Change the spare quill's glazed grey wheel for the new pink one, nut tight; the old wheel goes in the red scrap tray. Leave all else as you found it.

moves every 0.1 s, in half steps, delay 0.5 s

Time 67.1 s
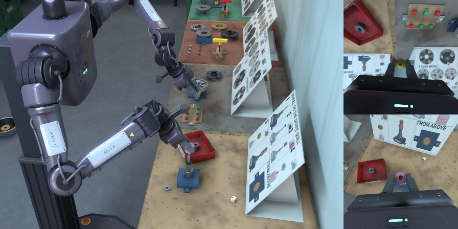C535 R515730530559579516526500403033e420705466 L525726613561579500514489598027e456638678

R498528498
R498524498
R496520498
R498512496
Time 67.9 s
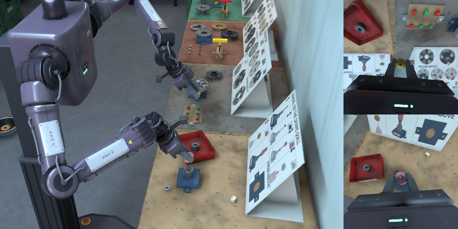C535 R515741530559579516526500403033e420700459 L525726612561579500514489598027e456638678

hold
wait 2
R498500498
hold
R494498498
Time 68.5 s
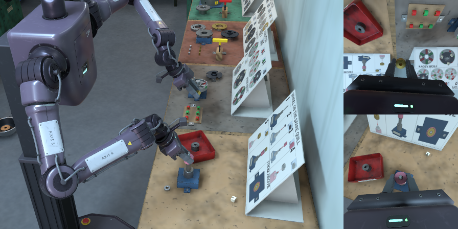C535 R515742530559579516526500403033e420699458 L525726613561579500514489598027e456638678

R482496495
R467496492
R449500483500502500500
R434506474
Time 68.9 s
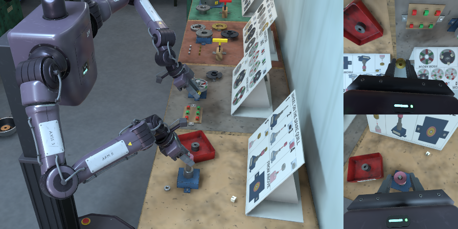C535 R515742529559579516526500403050e420699458 L525726612561579500514489598027e456638678

R432528464498504502500e455466457
R439548460498508502500e460468462
R456558467500506502500
R473556478500504502500
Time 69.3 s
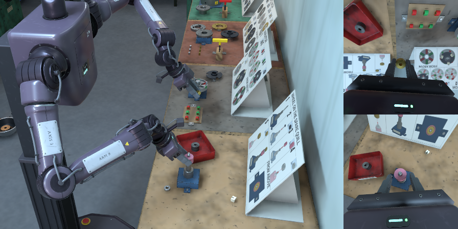C535 R511742529559579516526500403050e417698455 L525726612561579500514489598027e456638678

R487542491
R494526498
R496510500
hold
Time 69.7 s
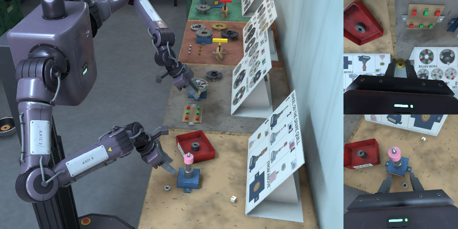C535 R498748522559580513522500402050e408691446 L525726612561579500514489598027e456638678

hold
R498500500
R500502500500500500488
R502514500
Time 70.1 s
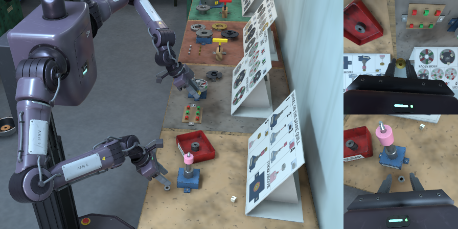C535 R494757519558580512520500402050e406690445 L525726612561579500514489598027e456638678

R504526500
R504536502
R502538502
R500530500
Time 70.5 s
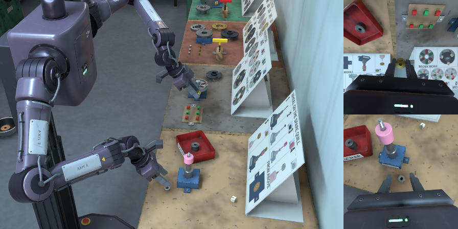C535 R494758519558580512520500402050e406690445 L525726612561579500514489598027e456638678

R498520500
R498508498
hold
hold
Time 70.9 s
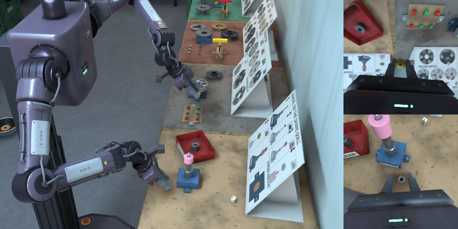C535 R495764520558580512521500402038e407692447 L525726612561579500514489598027e456638678

hold
hold
R498500500
hold
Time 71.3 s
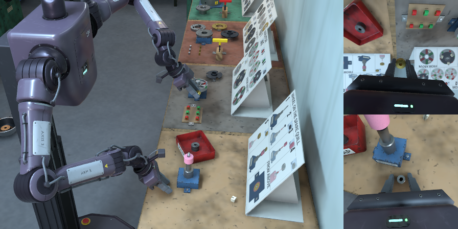C535 R495768519558580512520500402038e408693448 L525726612561579500514489598027e456638678

hold
hold
R498498500500500500462
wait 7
R496482500
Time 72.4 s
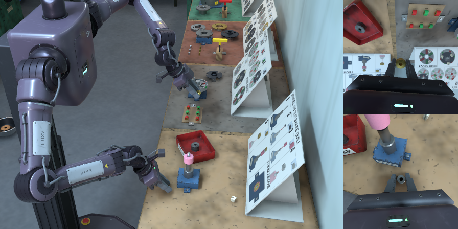C535 R495768520558580512520500402023e408693448 L525726612561579500514489598027e456638678

R496460500
R498434498
R498414498
R498402500e495490490
R500400502e494504504
R504408504e499522522
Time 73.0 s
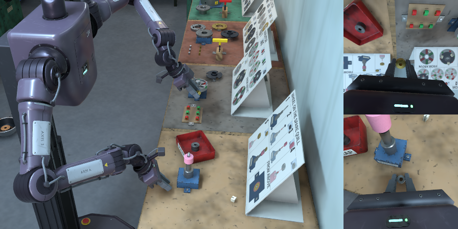C535 R495765520558580512521500402022e408693448 L525726612561579500514489598027e456638678

R508418507e499552554
R527436514500498500500e517574583
R552460525498496500500e550574597
R568482536498494500500
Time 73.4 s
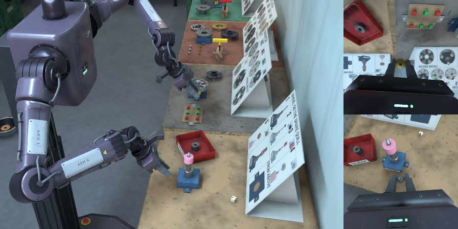C535 R495746520558580512521500402022e407689444 L525726612561579500514489598027e456638678

R571498540500494500500
R556506531502496500500
R533508516502498500500
R514506505
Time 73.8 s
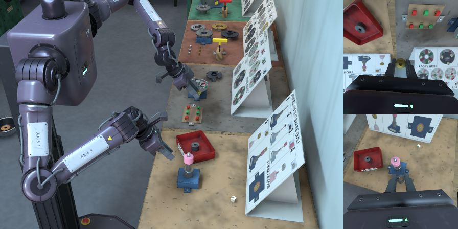C535 R500730522559580513522500402022e407698454 L525726612561579500514489598027e456638678

hold
hold
R498500500
hold
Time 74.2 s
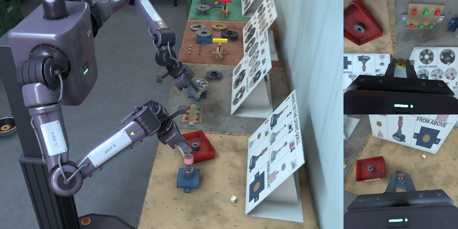C535 R514730530558580515525500403022e421704466 L526727613561579500514489598027e456638678

hold
R498508498
R496518496
R496520496
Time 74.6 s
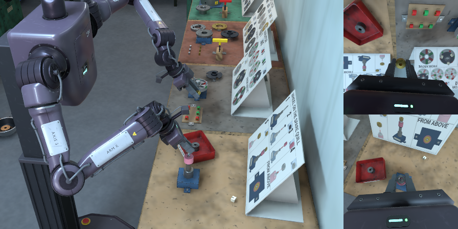C535 R515731530558580515525500403022e423704466 L525726612561579500514489598027e456638678

R498518498
R498518498
R498516498
hold
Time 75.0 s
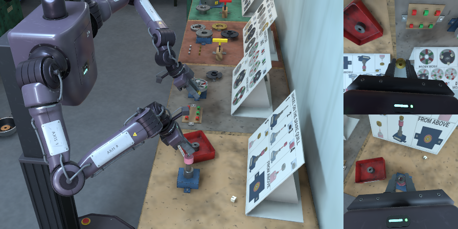C535 R516733530558580515525500403022e423703465 L525726613561579500514489598027e456638678

hold
R498502498
hold
R498502498500500500518
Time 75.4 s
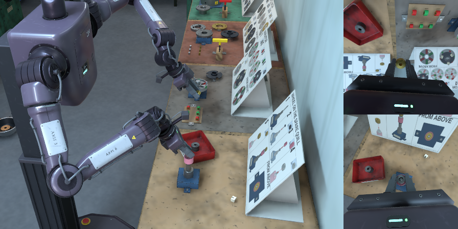C535 R515736530558580515525500403022e423701462 L525726612561579500514489598027e456638678

hold
hold
hold
hold
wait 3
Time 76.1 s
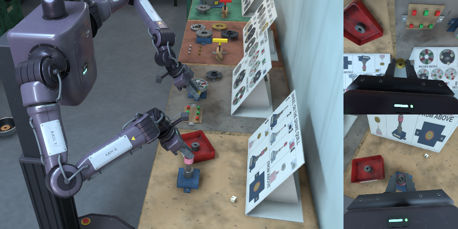C535 R515737530558580515525500403022e422701460 L525726612561579500514489598027e456638678

hold
hold
R486488495
R471476488500500500520e478508503
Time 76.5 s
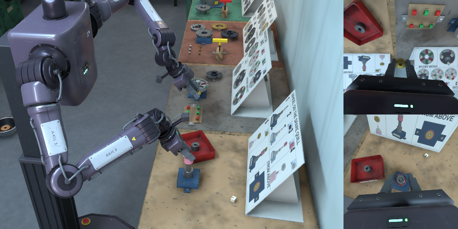C535 R516738530558580515525500403040e422701460 L525726612561579500514489598027e456638678

R464470466500506500500
R464472442500514498500 L496498496
R477486415500522496500 L495498480498500504500
R489498394500528496500e453464447 L494500460499500508500
R497502386500530496500e453460449 L492502432501500516500
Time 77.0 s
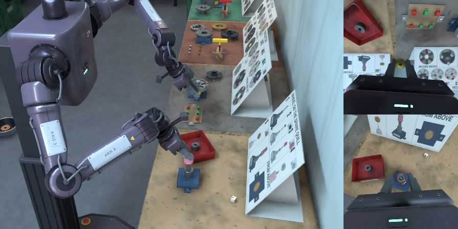C535 R514736529558580515526500403040e422701460 L525726612561579500514489598027e456638678

R499502386500530496500e459456450 L488504411501500522500
R497504386500530496500e461452454 L486504401501500524500
R495502388500530496500e463454460 L484502397499500524500
R494500398500528494500e468456468 L482500397499500524500
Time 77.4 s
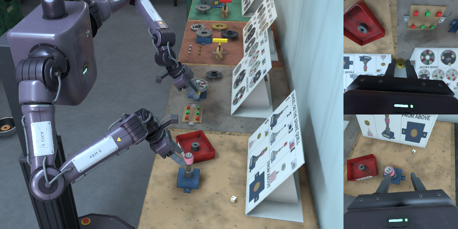C535 R508732515561579507513499401060e413699455 L525726610560580499514491599027e458638677

R493500412500524494500 L480502397500500526500
R494500438500518498500 L482502397500500526500
R498498464500510500500 L484502397499500524500e538504397
R499498484 L486502399497500524500e530504396
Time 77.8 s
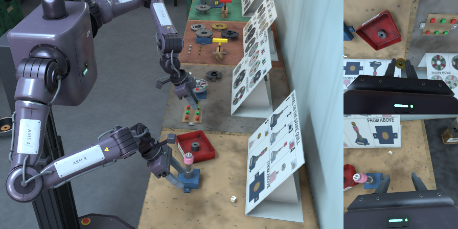C535 R507733490563577493490500400060e402689444 L523728590546589500516492598027e476636661

R498498498498502498500 L484502399497500524500
R496498504 L482500399500500526500
L482502401499500524500e505504391
L484506411497500518500e496494400
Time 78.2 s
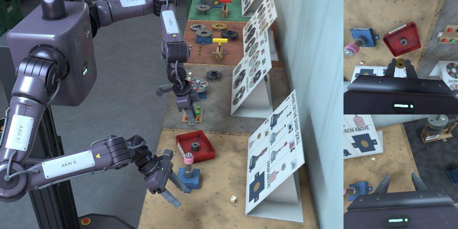C535 R507733473563576484474501403060e396680438 L519728567528596500517495598027e490636639

L489510427499500512500e491500412
L493512452498500506500
L496510474
hold
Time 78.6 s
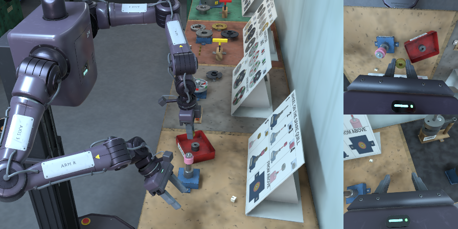C535 R507733472564575482473500404060e396679437 L515729544508600500517498599027e494638616

L498500502
hold
hold
hold
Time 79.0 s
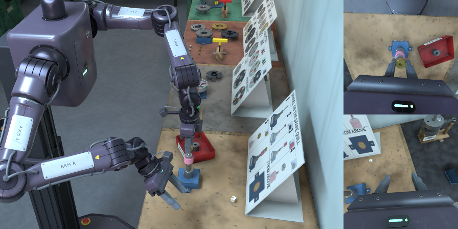C535 R506733471564575482473500404060e396679437 L513732529500600500517500599027e493638598

hold
L498498502
hold
hold
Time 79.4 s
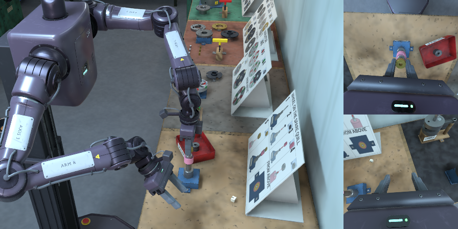C535 R507733472564575482473500404060e396679437 L513732529500600499517501599027e493639597

L498506504502500500500
L499516508
L496518506
L498514504500508500500
L498506504500546500500
L498506502500588502500
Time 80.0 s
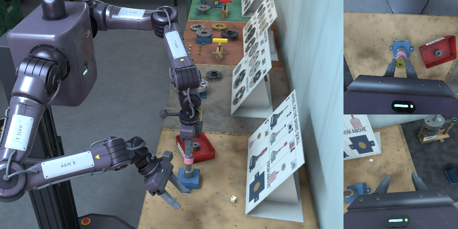C535 R507733472564575482473500404060e396679437 L513732529500600499517501599027e493639596

L498506502500608502500e495472482
L498506502500610500500
L498506502500610500500
L498506502500610500500
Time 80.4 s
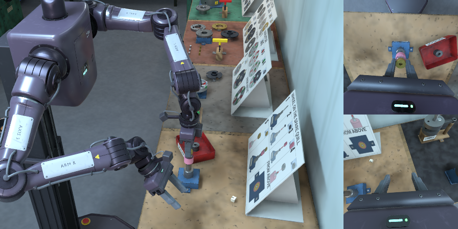C535 R506733472564575482473500404060e396679437 L513735529500600500519500598027e492641596

L498506502500612500500e491470479
L498506502500612500500
L498506502498612500500e493484484
L498506502500610500500e498500492
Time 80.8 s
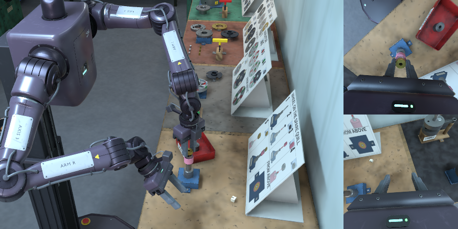C535 R506733472564575482473500404060e396679437 L513735529500600500580500560027e492635593

L498506502500610500500e502512500
L498506502500612502500e502512500
L498506502500612502500e500506496
L498506502500610500500e498502492
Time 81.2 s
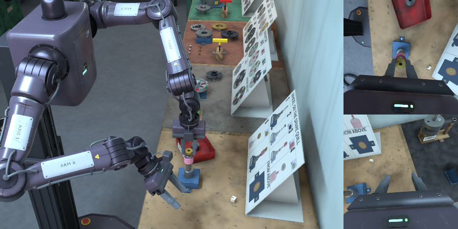C535 R506733472564575482473500404060e396679437 L513735529500600501598500481027e490628590

L498506502500610500500e498500492
L498506502500612502500e500508496
L498506502500612502500e502512500
L498506502500610500500
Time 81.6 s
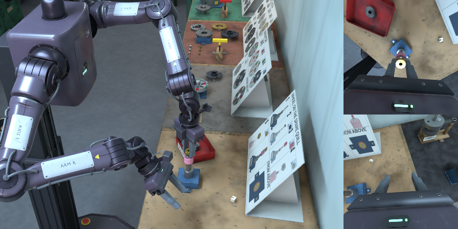C535 R506733472564575482473500404060e396679437 L513736529500600501552500414027e490628590

L498506502498610500500e500504496
L498506502498612500500e502510500
L498506502500610500500e500508496
L498506502500610500500e500508496
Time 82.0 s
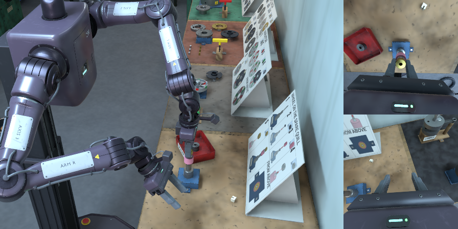C535 R506733472564575482473500404060e396679437 L513736529500600501471500404027e490627590

L498506502498612502500e502510500
L498506502500612502500e500506496
L498506502500612500500e500504496
L498506502500610500500e500506496
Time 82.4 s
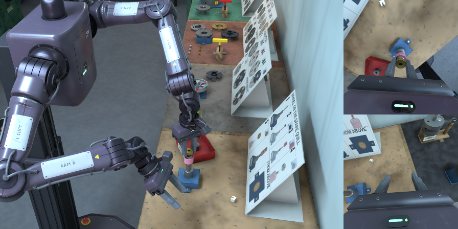C535 R506733472564575482473500404060e396679437 L513736529500600500410500457027e490627590

L498506502500610502500
L498504502500604502500
L498498502500566500500
L498492502
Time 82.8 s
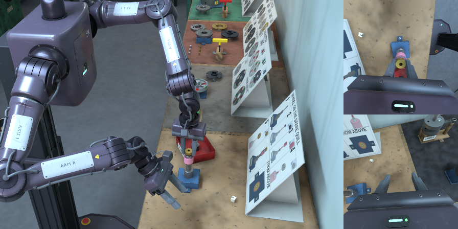C535 R506733472564575482473500404060e396679437 L513736529500600500408500538027e490627590

L498490502
R496498502500500500500
hold
hold
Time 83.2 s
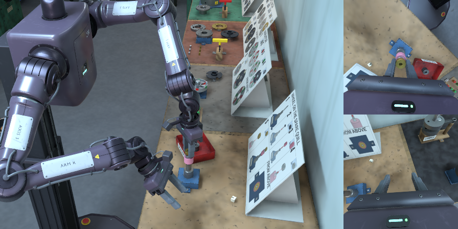C535 R506733472564575482473500404060e396679437 L513736529500600500464500593027e489624588

L498494502
L498498502500500500510
R498498502
hold
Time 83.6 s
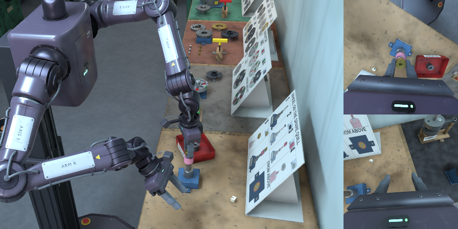C535 R507733472563575482473500404060e396679437 L513736529500600500474500596027e488623588

hold
hold
hold
L498500504500494500500
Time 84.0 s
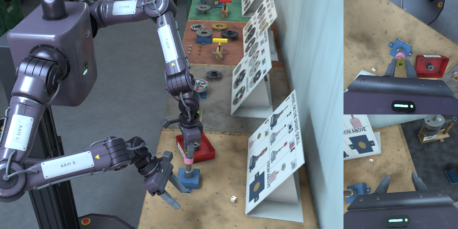C535 R506733472563575482473500404060e396679437 L513736529500600500473500596027e488623588

L498500504500454500500
L498500502500412500500
L496500504500394500500
L496498504500392500500
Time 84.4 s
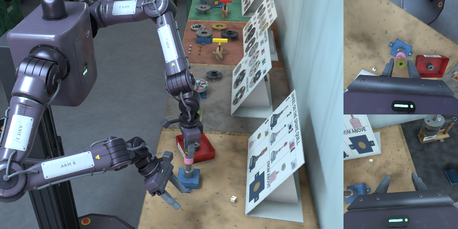C535 R507733471563575482473500404060e396679437 L514736529500600500473500596037e488623588

L498498502500392500500
L498500502500390500500
L496500502502390500500
L498498504502392500500
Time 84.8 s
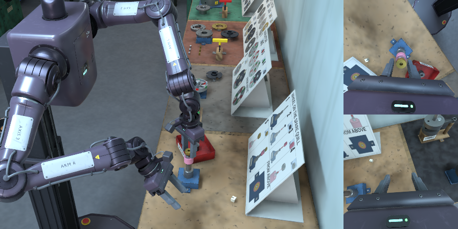C535 R506733472563575482473500404060e396679437 L514736529500600500434499575037e489626589

L498498502500392498500
L498500502500390498500e500518502
L496500502500392500500e500500494
L498498502500392500500e500498494
